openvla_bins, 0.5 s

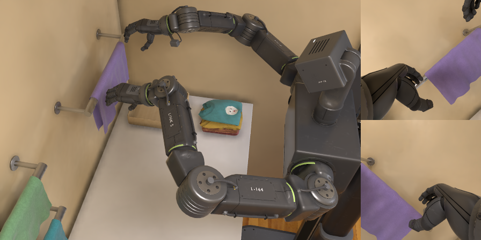R -151 -257 1286, -52 52 68, -84 -44 -31, 48, tips 13 9 105, 17 70 105, 4 70 105, -10 70 102, -23 71 92. L -176 -52 1149, -40 45 80, 86 49 16, 48, tips 13 -9 105, 18 -70 105, 3 -70 105, -11 -70 102, -24 -72 92. Base. Camera 2121, 0 -67 -75

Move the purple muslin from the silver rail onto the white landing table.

117 115 137 127 136 132 153 128 128 128 128 128 128 128 128 128 128 128 128 128 128 128 106 85 137 135 114 122 154 128 128 128 128 128 128 128 128 128 128 128 128 128 128 128 128 128 128
